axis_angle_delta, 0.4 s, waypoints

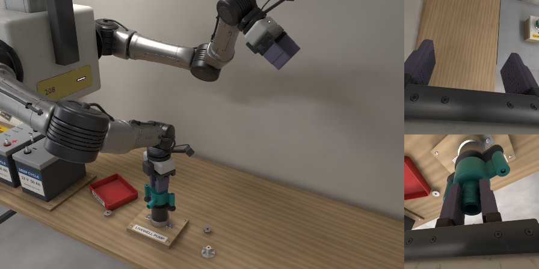R 405 12 170, 0 0 -100, 92 -40 0, 24. L 699 129 593, 82 0 -57, 0 -100 0, 94. Base. Camera 865 -691 808, -37 80 -48, 89 44 5

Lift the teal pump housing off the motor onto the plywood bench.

right position: 0.0 0.2 5.3; rotation: -0.61 0.67 -0.41 0.1; gripper: 0.0
left position: 0.0 0.0 0.0
base: -0.1 0.0 0.0
